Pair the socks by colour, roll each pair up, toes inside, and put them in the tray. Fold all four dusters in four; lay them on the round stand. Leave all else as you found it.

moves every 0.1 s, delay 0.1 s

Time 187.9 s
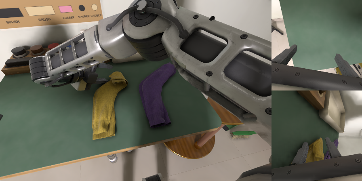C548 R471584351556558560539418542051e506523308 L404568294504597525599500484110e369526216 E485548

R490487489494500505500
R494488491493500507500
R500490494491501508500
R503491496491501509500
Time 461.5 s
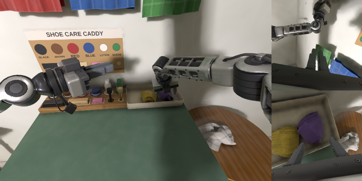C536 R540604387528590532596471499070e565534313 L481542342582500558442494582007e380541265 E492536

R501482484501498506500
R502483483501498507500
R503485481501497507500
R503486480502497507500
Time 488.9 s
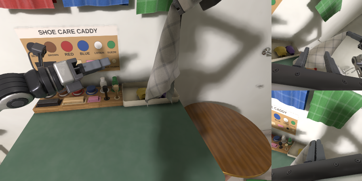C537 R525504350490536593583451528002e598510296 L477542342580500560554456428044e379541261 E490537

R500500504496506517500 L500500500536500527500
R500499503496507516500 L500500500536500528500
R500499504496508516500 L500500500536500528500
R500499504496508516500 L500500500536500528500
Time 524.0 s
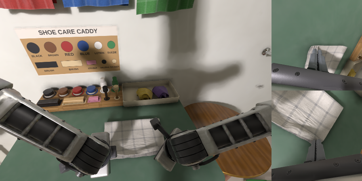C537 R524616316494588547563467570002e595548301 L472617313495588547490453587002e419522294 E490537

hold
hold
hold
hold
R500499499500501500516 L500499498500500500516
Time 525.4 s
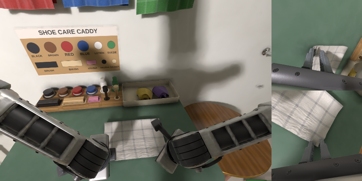C537 R524615315495589546563467570018e596548300 L472616311495588546490453588018e419522294 E490537

R504490495496500500500e505489499 L496489495496500500500
R506488495495500500500 L495487493495500500500
R507486495494500499500 L495486492494500499500
R507486494494500499500 L494486492494500499500e492483492
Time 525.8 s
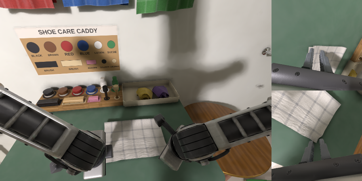C537 R526610313495591541563471572018e598543299 L470610308495591540489459591018e416517292 E490537

R506486494494500499500 L494485492494499500500
R506487495495500499500 L495486492494500500500
R505489496496500499500 L496489493495500499500
R504492497497500499500 L496492495497500499500
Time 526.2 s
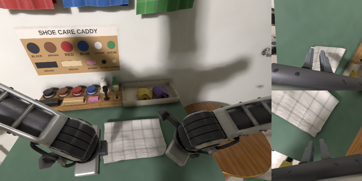C537 R529605310496594533562476575018e601539297 L467605305496595532489467594018e412510288 E490537

R502496498498500500500 L498496498
hold
L500500500
hold
R500500501500501500511 L500500500500500501511
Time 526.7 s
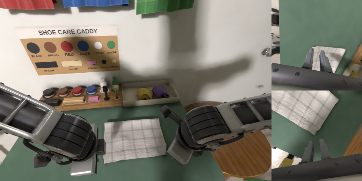C537 R530603309496595531562478575018e603538296 L467603304496595531489469594018e410509286 E490537

R500500506499502500500 L502499501499503501500
R499500513498504500500 L505498501498506500500
R497500520498507501500 L508497502498510500500
R497500524497509502500 L510497503497513501500
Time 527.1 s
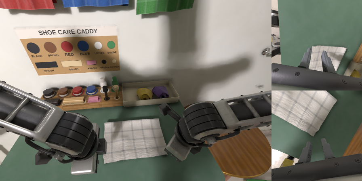C537 R530603312497596529565479573029e602538297 L467603304497596529493471595029e410508286 E490537

R497500527497510502500 L512497503496515501500
R496500527497510502500 L514497504496516501500
R496500526496510502500 L515498504497516500500
R497500525496510502500 L515498504497516500500
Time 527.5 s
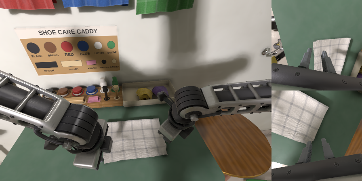C537 R528603323499597525575484564029e599537299 L473601306501597525514476596029e413507287 E490537

R496500524497511502500e491497507 L516499503496517501500e510497503
R496500522497511502500 L517499504496517501500
R496500520496510502500 L517499504497516501500
R496500518496510502500 L517500504496516501500
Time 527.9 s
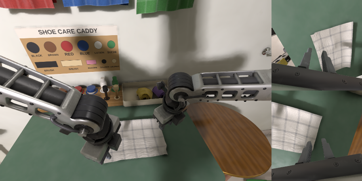C537 R527603335499598519586491550029e594537303 L481600307506598518541481589029e418507289 E490537

R496500516497511502500 L518500505496516501500
R496501514497510502500 L519501505497516501500
R496501512497508501500 L519501505498516501500
R496501511497507501500 L519502505498516502500
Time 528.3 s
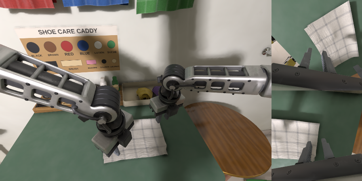C537 R525603341499599514592495538029e591537305 L488600309508599512559486580029e422509291 E490537

R496502510497506501500 L521503506498517502500
R497504510497505500500 L522505506498517503500
R497505510497505500500 L523506506499516503500
R496506509498505500500 L524508506499516502500
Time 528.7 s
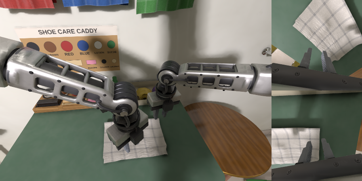C537 R523604346499600509595498530029e587538307 L497602312506600507577491563029e430514295 E490537

R496508508498505500500 L525509507499516502500
R496509507497506500500 L525510507498516502500
R496509506497506500500 L527511507498517502500
R496508505497505500500 L527512507499516502500
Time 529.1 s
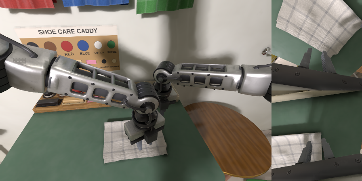C537 R522608350500600505598499521029e582541310 L509606315504600502592496539029e445523297 E490537

R496509504498505500500 L527512507499515502500
R496509502498505500500 L526511507499515502500
R498507501498504500500 L521509506499512502500
R498505500499502500500 L515507504500508501500
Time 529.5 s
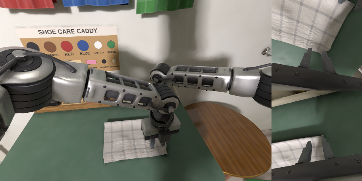C537 R520611351500600501599500514029e579542311 L519611317501600500598499520029e455529297 E490537

R499502500499501500500 L508504502500504500500
hold
R500500500
hold
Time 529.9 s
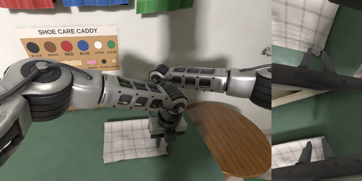C537 R520612351500600500599500512029e578543311 L523613318500600499599500512029e460532296 E490537

hold
R501503499 L499502500
R502505499 L499505500
R502509499e501502499 L499508500501501500500e499508500
R502511499501500500500 L500510500e499510500
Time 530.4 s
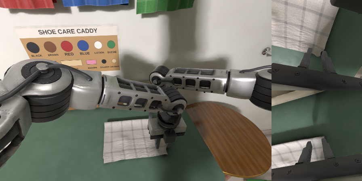C537 R520614351500600500599500512029e578544311 L523614318500600500599500512029e460532296 E490537

R501512499 L500511500e501511500
R501511500 L500512500
R500509500 L500510500
R500507500 L500507500
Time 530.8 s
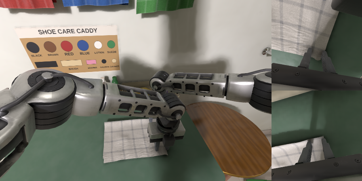C537 R521619350500600500599500512029e578545311 L523619318500600500599500512029e460537296 E490537

R500504500 L500503500
hold
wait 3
R500503500500500500496 L500503500500500500496
hold
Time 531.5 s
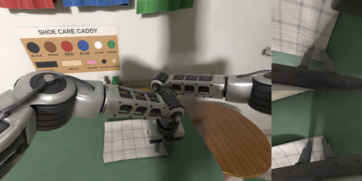C537 R521620351500600501599500512025e578546311 L523620318500600500599500512027e460537296 E490537

R500503500500500500496 L500502500500500500496
L500502500500500500496
R500503500499500500496 L500503500500500500496
L500503500500500500496
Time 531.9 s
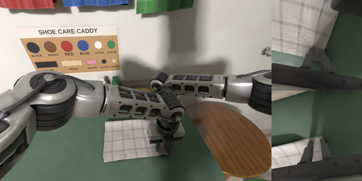C537 R521620351501600501599499512018e578546311 L523620318500600501599500512020e460537296 E490537

R499503500500500500496 L499502500500500500496
L500502500500500500496
R499503499500500501496 L500503500500500500496
L500503500499500500496
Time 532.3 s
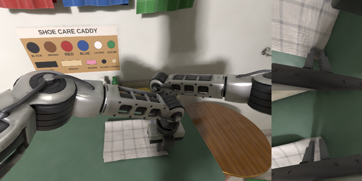C537 R521620351501600501599499512011e578546311 L523619318500600501599500511013e460537296 E490537

R500503500500500500497 L499502500499500500496
hold
R499503500499500500497 L499503500500500500497
hold
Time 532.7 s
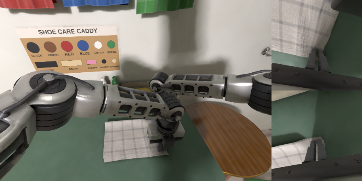C537 R521620351501600501599499511000e578546311 L523619318500600500599500511003e460538296 E490537

L499503500500500501497
hold
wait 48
L500500500
hold
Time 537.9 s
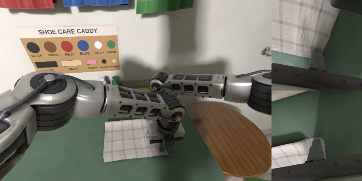C537 R521620351501600500599499511000e577546311 L523619318500600501599500511000e460537296 E490537

hold
L500501501
R499502499500499501540 L500501500500500500540
R499502499500499502540 L499502500500499499540
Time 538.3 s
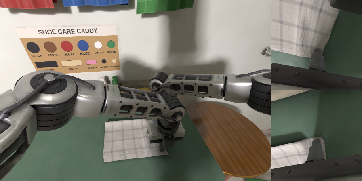C537 R520619350500600500599500512016e578546311 L523619318499600500599501511003e460537296 E490537

R500501499500500501534 L499501500499499500540
R502498499500500501500 L500498501499500501516
R502494499500500502500 L501495501499500502500
R502492500500500503500 L501492501500500503500
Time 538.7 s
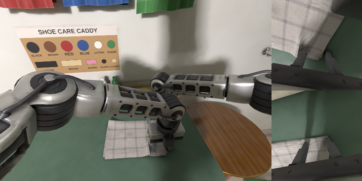C537 R521619350499600500599501512050e579546310 L523619318499600499599501512050e460537296 E490537

R501492500499500503500 L501493501500500503500
R501494500499500503500 L501495501
R501497500 L501496500500500501500
hold
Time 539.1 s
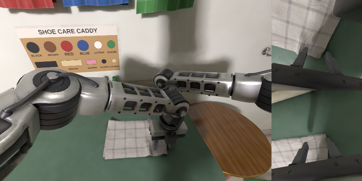C537 R521616350494600500599506512050e582545309 L523616319495600499599505512050e463536295 E490537

hold
hold
R501501500 L500502501
R503502500 L500503501
R504504501 L500505500
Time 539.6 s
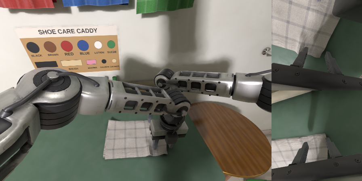C537 R521616350494600500599506512050e582545309 L523616319495600499599505512050e463536295 E490537

R504506502500500499500 L500506500e500509500
R503508501 L500508500e501512500
R501508500 L500508501e499510499
R500507500 L500507500
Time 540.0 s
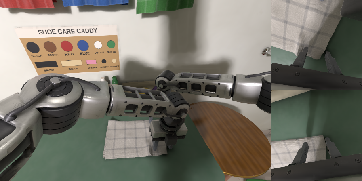C537 R523618350495600499599505512050e582546309 L523618319495600499599505512050e463539295 E490537

R500505500 L500505500
hold
hold
R500503500 L500504500499500501500
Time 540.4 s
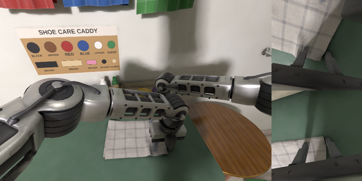C537 R523620351495600500599505512050e582547309 L524620319495600500599505512050e463541295 E490537

hold
hold
R500503500500500501497 L500504500500500500497
hold
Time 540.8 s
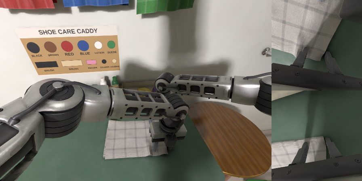C537 R523620351496600500599504512050e582547309 L524620319495600499599505512048e463541295 E490537

R499503500500500501497 L499504500500500501497
hold
R499503500499500500497 L499504500500500501497
hold
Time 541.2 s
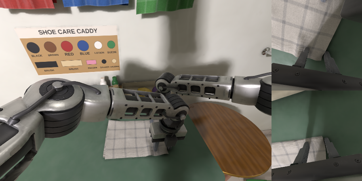C537 R523620351496600500599504512042e582547309 L524620319495600500599505512042e463541295 E490537

R499502499500500501497 L499504500499500500497
hold
R499502499500500501497 L499503500500500501497
hold
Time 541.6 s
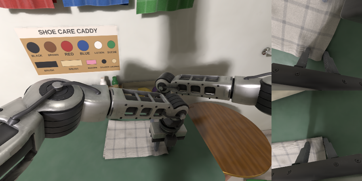C537 R523620351495600500599505512036e582547309 L524620319495600499599505512036e463541295 E490537

R499503499499500501497 L500504500500500500497
hold
R499503500500500500497 L500504500500500500497
hold
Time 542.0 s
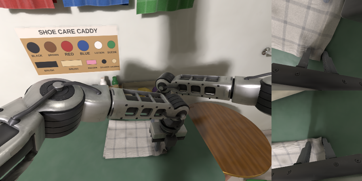C537 R523620351495600500599505512031e582547309 L523620319495600499599505512031e463541295 E490537

R499502500500500500497 L500503500500500500497
hold
R500502499499500500497 L501504500500500499497
hold
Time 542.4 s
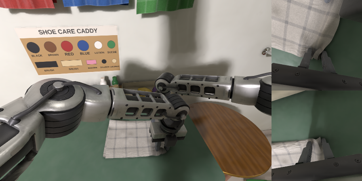C537 R523620351495600500599505512025e582547309 L523620319494600499599506512026e463541295 E490537

R501503500500500500497 L501504500500500500497
hold
R502502500500500500497 L501504500500500499497
hold
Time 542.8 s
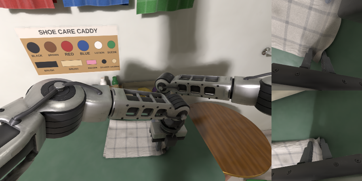C537 R523620351494600500599506512020e582547309 L523620319494600499599506512022e464541295 E490537

R502503500500500499497 L501504500500500499497
hold
R502503500499500499497 L500504499500500500497
hold
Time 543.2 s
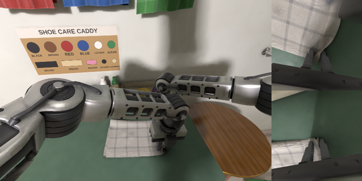C537 R523620351495600500599505512015e582547309 L523620319494600500599506512018e463541295 E490537

R502503500500500500497 L500504499499500499497
hold
R502503500500500499497 L500504499500500500497
hold
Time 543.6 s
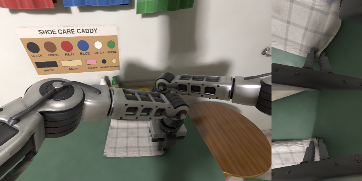C537 R522620350494600500599506512010e582547309 L524620319495600499599505512014e463541295 E490537

R503503500500501499497 L499504499500500500497
L499504499499500500500
R502503500500500499497 L499504499499500500497
hold
